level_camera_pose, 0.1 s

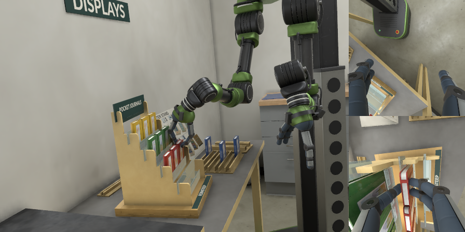R -11 306 1221, -22 97 7, 94 23 -26, 10, tips 0 -15 146, 12 12 146, -12 12 146. L 337 298 925, -5 97 26, 19 26 -95, 126, tips 0 75 145, 12 -74 147, -12 -74 147. Base. Camera 504, -2 16 99, 99 11 0
R497576555478597507594523474010t500500500i500500500m500500500 L584574481495597526519526405126t500500500i500500500m500500500 B500500500

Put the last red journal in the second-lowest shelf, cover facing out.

R497576555477597507594524474011t500499500i500501500m500501500
